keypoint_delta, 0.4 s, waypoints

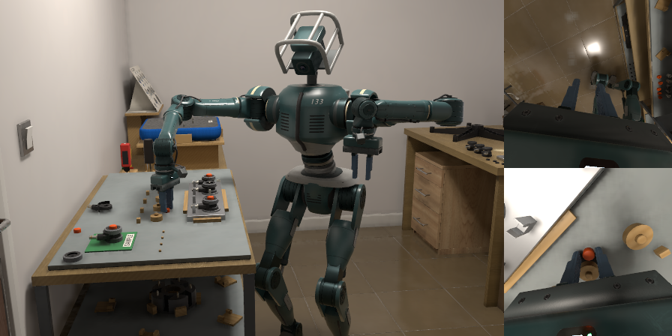R -301 552 1699, -1 100 0, -41 0 -91, 28. L 334 413 1561, 0 100 1, -87 -1 49, 31. Base. Camera 585, 0 24 97, 100 2 0

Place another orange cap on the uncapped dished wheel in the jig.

R500500500489500475511500526 L500500500 B500500500
